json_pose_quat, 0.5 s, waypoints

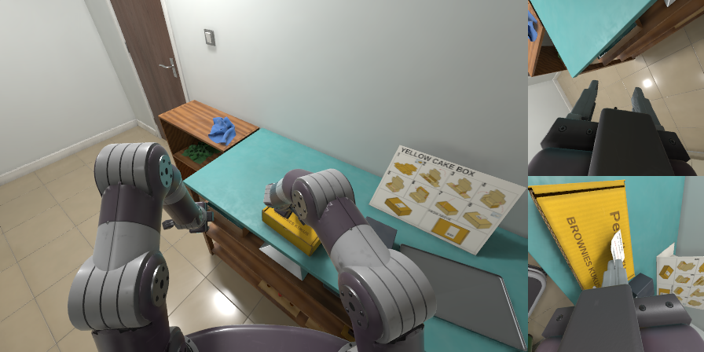R 563 -102 955, 45 -38 -80, 61 -52 59, 0. L 499 236 959, 56 8 -82, -82 -11 -57, 60. Base. Camera 25 4 1632, 72 2 -69, 3 -100 0
{"right": {"position": [0.563, -0.102, 0.955], "rotation": [0.284, 0.862, 0.398, 0.131], "gripper": 0.000}, "left": {"position": [0.499, 0.236, 0.959], "rotation": [0.224, -0.718, 0.630, -0.194], "gripper": 0.060}, "base": [0.000, 0.000, 0.000]}

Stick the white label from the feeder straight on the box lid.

{"right": {"position": [0.548, -0.089, 0.910], "rotation": [0.279, 0.863, 0.398, 0.134], "gripper": 0.012}, "left": {"position": [0.500, 0.236, 0.959]}}
